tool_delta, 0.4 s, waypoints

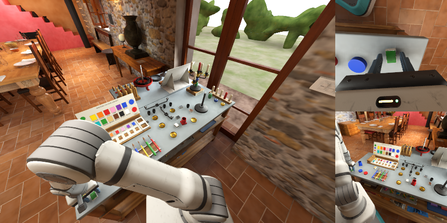R -393 722 126, 0 100 0, -69 0 -72, 44. Base. Camera 745, 0 68 73, 100 0 0

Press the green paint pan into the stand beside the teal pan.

R500500500500500500456 B500500500
